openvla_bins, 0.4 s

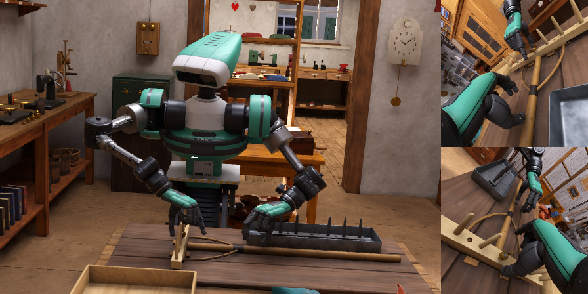R -99 252 1692, 8 100 6, 99 -7 -9, 53, tips 15 2 125, 15 96 126, 7 44 74, -10 40 66, -21 39 59. L 105 274 1690, -34 94 -6, 82 32 48, 46, tips 15 -16 124, 24 -78 126, 6 -77 125, -10 -40 65, -21 -39 59. Base. Camera 689, 5 -98 -21

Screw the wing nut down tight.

134 126 124 150 132 116 126 129 136 129 128 118 130 128 128 128 128 128 128 128 128 128 127 132 129 127 128 130 124 128 128 128 128 128 128 128 128 128 128 128 128 128 128 128 128 128 128
